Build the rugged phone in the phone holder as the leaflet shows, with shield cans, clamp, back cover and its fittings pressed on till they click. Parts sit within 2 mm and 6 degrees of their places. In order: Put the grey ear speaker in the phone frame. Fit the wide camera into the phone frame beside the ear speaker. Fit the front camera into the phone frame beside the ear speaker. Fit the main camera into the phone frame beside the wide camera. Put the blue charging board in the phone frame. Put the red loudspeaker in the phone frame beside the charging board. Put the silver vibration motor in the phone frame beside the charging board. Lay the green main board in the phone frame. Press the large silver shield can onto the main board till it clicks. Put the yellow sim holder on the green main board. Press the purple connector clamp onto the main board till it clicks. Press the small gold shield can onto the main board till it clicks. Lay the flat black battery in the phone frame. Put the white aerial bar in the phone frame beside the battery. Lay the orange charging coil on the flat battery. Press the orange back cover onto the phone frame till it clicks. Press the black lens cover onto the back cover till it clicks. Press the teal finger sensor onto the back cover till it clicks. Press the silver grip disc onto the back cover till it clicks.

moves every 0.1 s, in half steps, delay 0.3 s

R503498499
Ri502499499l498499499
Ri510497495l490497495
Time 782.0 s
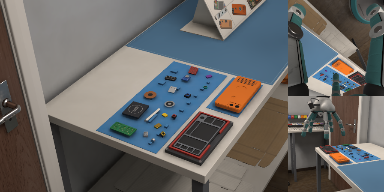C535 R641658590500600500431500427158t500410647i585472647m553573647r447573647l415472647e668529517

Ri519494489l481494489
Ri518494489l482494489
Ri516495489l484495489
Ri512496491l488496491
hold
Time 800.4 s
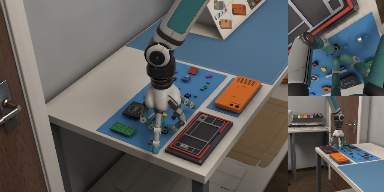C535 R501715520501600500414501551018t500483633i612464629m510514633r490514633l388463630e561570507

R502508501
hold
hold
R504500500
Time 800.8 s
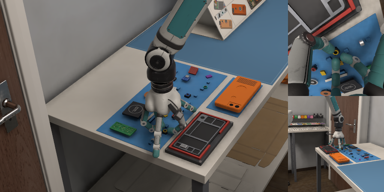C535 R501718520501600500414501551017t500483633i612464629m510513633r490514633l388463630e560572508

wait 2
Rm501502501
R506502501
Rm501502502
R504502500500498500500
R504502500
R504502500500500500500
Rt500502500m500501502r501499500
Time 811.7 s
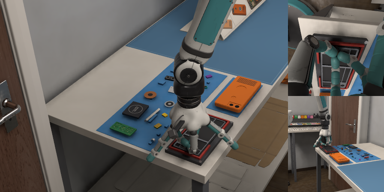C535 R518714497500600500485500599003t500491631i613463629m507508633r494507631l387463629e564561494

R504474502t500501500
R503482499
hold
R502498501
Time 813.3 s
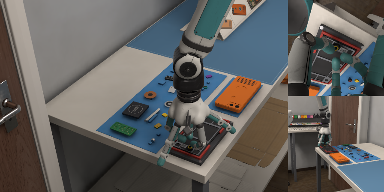C535 R518710497501600500444501583017t500483633i613463629m510513633r490514633l387463629e567558494

R504498500500404500500
R504498500500402500500
R503498499500400500500
R502498501500400500500
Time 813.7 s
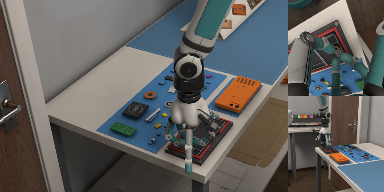C535 R518710497500600500405500531017t500483633i613463629m510513633r490514633l387463629e567558494

R503498499500402500500
R504498500500404500500
R504498500500410500500
R503498499499416502500
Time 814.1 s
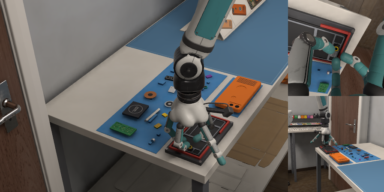C535 R518710497501600500410501457017t500483633i613463629m510513633r490514633l387463629e567558494

R503498499499424502500
R502498501500432500500
R502498501500442500500
R503500499500454500500
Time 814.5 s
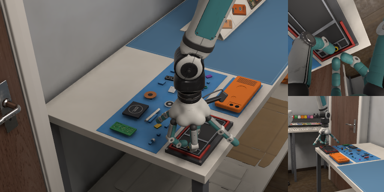C535 R518710496500600500458500409017t500483633i613463629m510513633r490514633l387463629e567558494

R504500500502468501500
R502498501502480501500
hold
R503498499500498500500
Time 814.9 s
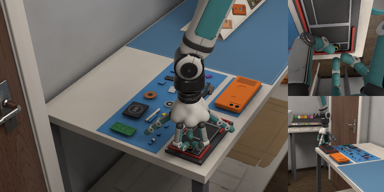C535 R518710496501600500502500400017t500483633i613463629m510513633r490514633l387463629e567558494

hold
hold
R502502501497502501500m499499499r500499499l500500501
R502508501t500501500r501499500
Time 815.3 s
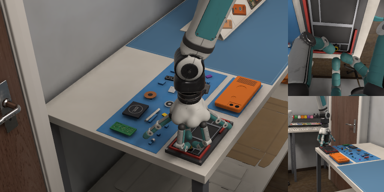C535 R518710496500600501511500401017t500483633i613463629m510513633r490514633l387463629e567558494

R502512501r501499500
R503512499
R503510499
R503508499
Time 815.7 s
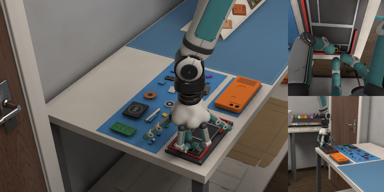C535 R518712496500600499510499401016t500484633i613463629m510513633r490513633l387463629e566558494

hold
hold
hold
Rt500504500m498498500r502497500
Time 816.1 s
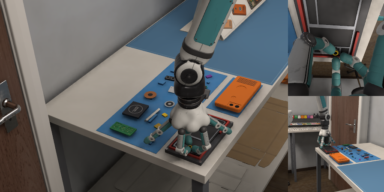C535 R518714496500600499510499401015t500484633i613463629m509513632r491513633l388464630e565561494

Rt500505500m497496500r503496500
Rt500505500r503496500
Rt500501499m500499499r501499499
Rt500501498i499501501m499499498r501498498l501500500
Ri498501502l501500501
R502496501l501500501
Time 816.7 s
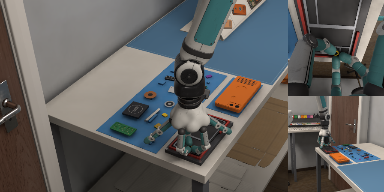C535 R518714496500600499510499401011t500487634i613463629m508511634r492511634l388464630e565560494

R502490501i499500501
R502486501500512500500
R502484501500530500500
R503488499500552500500
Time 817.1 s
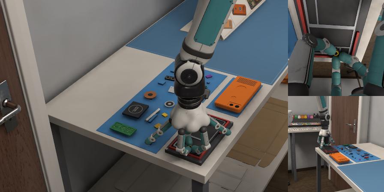C535 R518714496500600499510499401011t500486633i610464632m508511633r492511634l391464632e565560494

R503492499500572500500
R503498499500574500500
R502506501500560500500
R502508501500538500500
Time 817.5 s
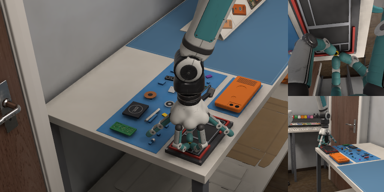C535 R518711496500600499488499401011t500486633i610464632m508511633r492511634l390464632e566559494

R502502501500516500500
hold
hold
hold
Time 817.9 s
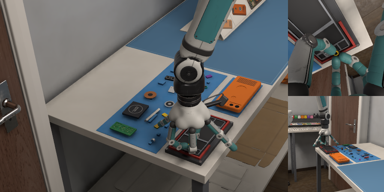C535 R518712496500600499446500416011t500486633i610464632m508511633r492511634l390464632e565559494

R504504500499500502500
R504510500498500504500
R503510499
R499506497
hold
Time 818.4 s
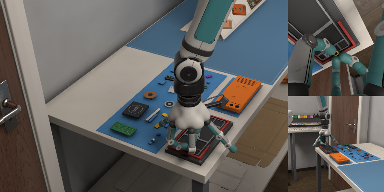C535 R518713496500600499445499417011t500486633i610464632m508511633r492511634l390464632e565560494

R502500501
R502500501
hold
hold
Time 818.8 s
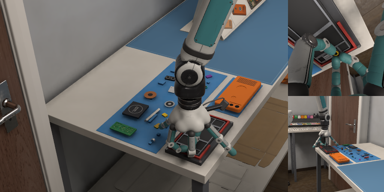C535 R518715496499600499445498417011t500486633i610464632m508511633r492511634l390464632e564561494

Rt500501500m500499500r500500499
Rt500499500m500501500r500501500
Rm501501500r499501500
Rt500498500
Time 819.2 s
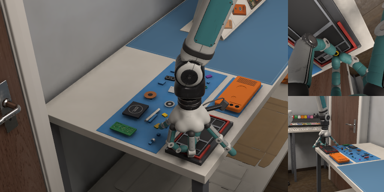C535 R518715496499600499445498417011t500486633i610464632m508511633r492511633l390464632e564561494

Rt500498500m501502500r499501500
Rt500498500i501500499m501502500r498503500
Ri502499498m501501500r499502500l498500498
Rl498499498
R502492501i503499497
R502486501l497499497
R504484500i503499497
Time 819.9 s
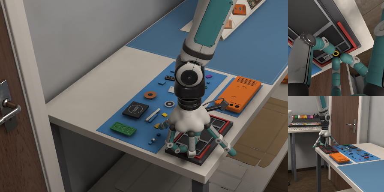C535 R518715496499600499445498417017t500484633i609464632m510514633r490513633l390464632e564561494

R504484500
Rl497499497
hold
hold
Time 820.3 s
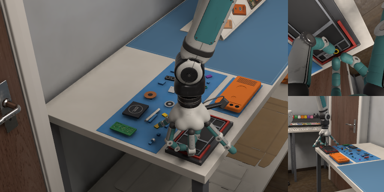C535 R518713496499600499445498417017t500483633i610464632m510513633r490514633l389464631e565560494

hold
R499494511500512500500t500501500m499499500r501499500
R495490526502530501500
R491490544502552501500
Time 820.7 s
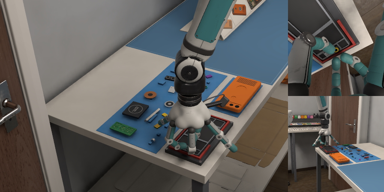C535 R518712496499600499445498417017t500483633i611464631m510513633r490514633l388464630e566559494

R488492560500570500500
R486494575500586500500
R483496585501598498500
R483498587501602498500
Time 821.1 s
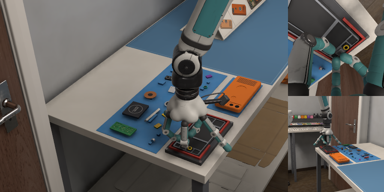C535 R516711503499600500423499437015t500484633i611464631m509513633r491513633l388464630e566559497

R482500584500600500500
R485504577500592500500
R486506569500580500500
R490506550500558500500
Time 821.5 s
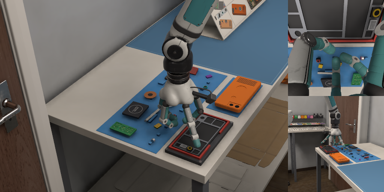C535 R512710522500600500400500505015t500484633i611464631m509513633r491513633l388464630e566561507

R495508531500536500500
R500504513502518501500
R500500504502506501500
hold
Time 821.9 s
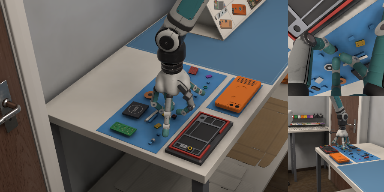C535 R509712535501600500417501555015t500484633i611464631m509513633r491513633l388464630e565566515

hold
R506506501499498502500
R508514501499496502500
R506518501
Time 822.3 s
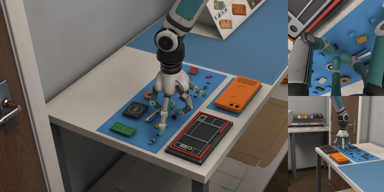C535 R508713536501600500420500560015t500484633i611464631m509513633r491513633l388464630e565567516

R503514499
R503508499
hold
hold
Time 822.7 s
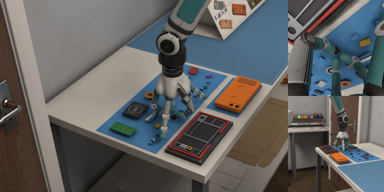C535 R509716536500600500419500558015t500484633i611464631m509513633r491513633l388464630e564569517

hold
Rt500504500m498497500r502496500l499500499
Rt500505500m497496500r503495500
Rt500505500m497496500
Rt500501499m499499499r501499499
Rt500501498i500500499m499499498r501499498l499500499
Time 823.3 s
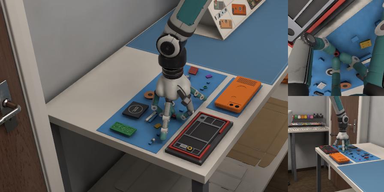C535 R509717536500600500419500558013t500485633i611464631m509512633r492512633l388464630e563570517

Ri499500500l500500499
R502496501i499500501l501500500
R503488499i501500499
R502482495500508500500
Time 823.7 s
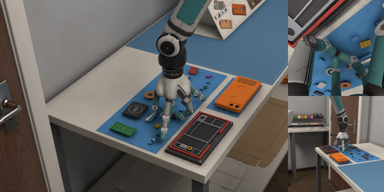C535 R509717536500600500419500558009t500487633i611464631m508510633r493510633l389464631e563570517

R502480486500520500500
R504482471500536500500
R505484456501556498500
R504488443501572498500
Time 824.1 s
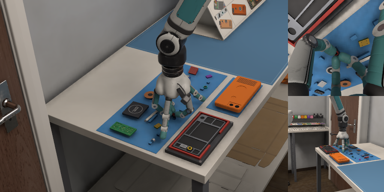C535 R509715536500600500420500560009t500487633i607465634m508510633r493510633l394466635e564568516

R505492436501582498500
R506492433501588498500
R507494431499590497500
R506498433498588499500
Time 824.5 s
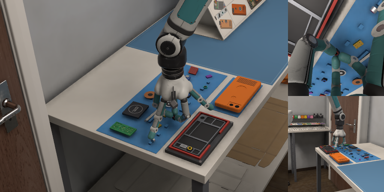C535 R509712526501600500450500587009t500487633i607465635m508510633r493510633l395466636e564565511

R506500439500582500500
R504502447499572497500
R505504460498552499500
R504504476500532500500
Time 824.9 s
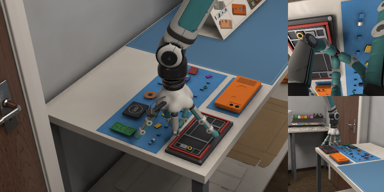C535 R510711511503600499515500599009t500487633i607465635m508510633r493510633l395466636e564563503

R502502490500516500500
hold
hold
R503502499
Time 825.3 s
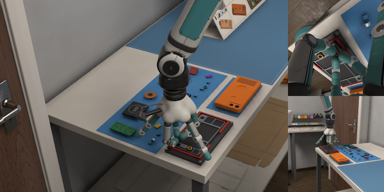C535 R510712502503600498554500584009t500487633i607465635m508510633r493510633l395466636e563563498

R503506497497498501500
R504508500
R505506502500498500500
hold
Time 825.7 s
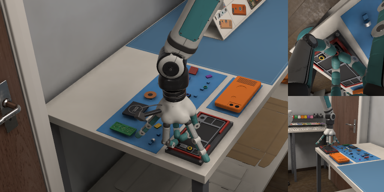C535 R510713502503600498555500583009t500487633i607465635m508510633r493510633l395466636e563564498

R504500500
hold
hold
hold
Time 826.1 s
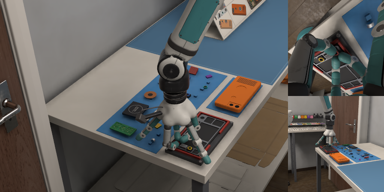C535 R511715502503600497554501584009t500487633i607465635m508510633r493509633l395466636e562565498

hold
Ri502499498m500499499l497499497
Rt500501500i501500499m500499500l499500499
Rt500499500i501500500m500501500l499500500
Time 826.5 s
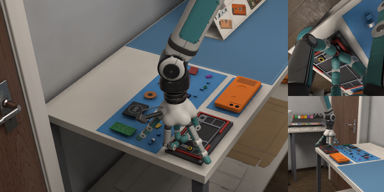C535 R511715502503600497554501584009t500487633i607465635m508511633r493509632l395466636e562565498

Rm500501500r499501500
Rt500498500
Ri501500500m501502500r498502501l499500500
Rt500497500m502503500r497504501l501500501
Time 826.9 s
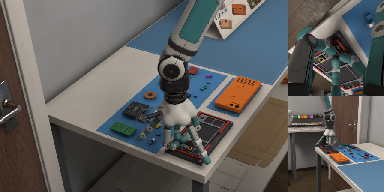C535 R511715502503600497554501584009t500487633i605466636m508510633r493509632l396466637e562565498

Rt500497500m502503500r496505501l501500501
Rr496505501l500499500
Ri502499498r498503500l498499498
Ri505498496r500501500l495499496
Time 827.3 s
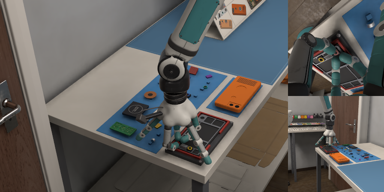C535 R511715502503600497554501584013t500485633i607466634m509512633r492510632l394466636e562565498

R502492501l495499496
R503486503i504499497
R505484513i504499497l496499496
R506484529502502501500i504499496l496499497
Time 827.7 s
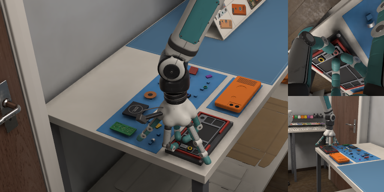C535 R511715502503600497554501584020t500482633i606466636m510514633r489515633l395465636e562565498

R511488553
R514490575499502502500i504498496l497499497
R517492593499504502500i504498496
R519494608502504501500
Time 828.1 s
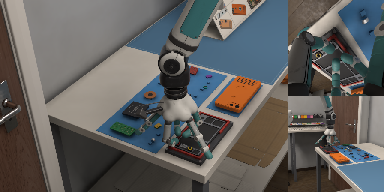C535 R511712505503600498555500584019t500482633i610465632m510514633r489515633l390465632e563563500

R520496615502504501500
R521500617502504501500
R522502616504504502500
R520502610504504502500
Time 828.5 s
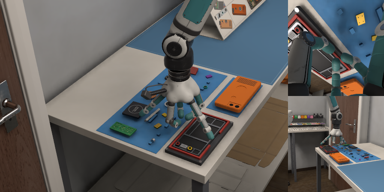C535 R514711525502600498557501582019t500482633i611464631m510514633r489515633l388464630e566562511

R517504598501504503500
R515508584501504503500
R512510560
R509510537
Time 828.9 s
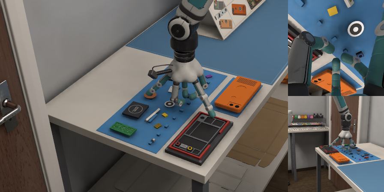C535 R519711550501600499559500581019t500482633i611464631m510514633r489515633l388464629e570565525

R506506516
hold
hold
hold
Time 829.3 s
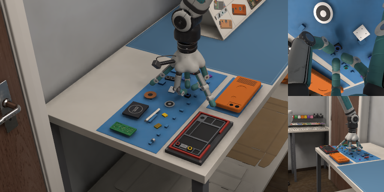C535 R521714564500600499561501579019t500482633i611464631m510514633r489515633l388464629e572568533

R502504501505498504500
R503510499507496508500
R503512499506498505500
R503512499
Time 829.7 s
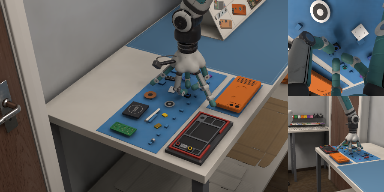C535 R521714565500600499561501579019t500482633i611464631m510514633r489515633l388464629e572569533

R502510501
R502506501
R502502501
hold
